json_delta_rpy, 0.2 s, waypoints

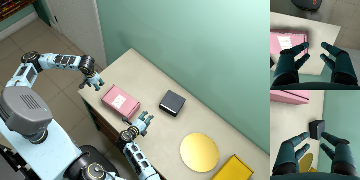R 472 -184 142, 85 5 -53, 52 3 85, 30, tips 19 -23 131, 19 23 131, -19 23 131, -19 -23 131. L 421 163 170, 5 1 -100, -13 99 0, 30, tips 18 23 131, 19 -23 131, -19 -23 131, -19 23 131. Base. Camera 111 -406 1270, 35 30 -89, 66 -75 1

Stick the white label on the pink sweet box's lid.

{"done": true}
